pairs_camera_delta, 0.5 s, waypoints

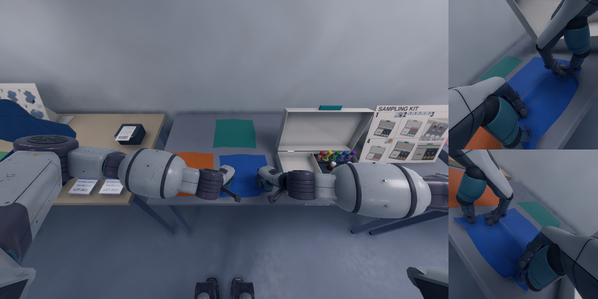R 182 175 705, 0 64 77, -35 -72 60, 1, tips 22 50 152, 30 71 154, 6 72 154. L 9 171 707, 0 64 77, -34 72 -60, 22, tips 21 -37 153, 30 -79 155, 5 -79 154. Base. Head 0 50. Camera 672, 0 -64 -77

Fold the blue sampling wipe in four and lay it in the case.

R: position x=+0 y=+3 z=+3 grip=-1 thumb thumb_x=+3 thumb_y=+24 thumb_z=-10 index index_x=+0 index_y=-18 index_z=-6 middle middle_x=+1 middle_y=-10 middle_z=-4 | L: position x=+0 y=+2 z=+3 rotation rx=-0.3 ry=-0.2 rz=+0.1 grip=-17 thumb thumb_x=+0 thumb_y=-7 thumb_z=+0 index index_x=+0 index_y=+11 index_z=+0 middle middle_x=+0 middle_y=+10 middle_z=+0 | base forward=+0 left=+0 turn_left=+0.0 | head pan=-0.1 tilt=+0.0
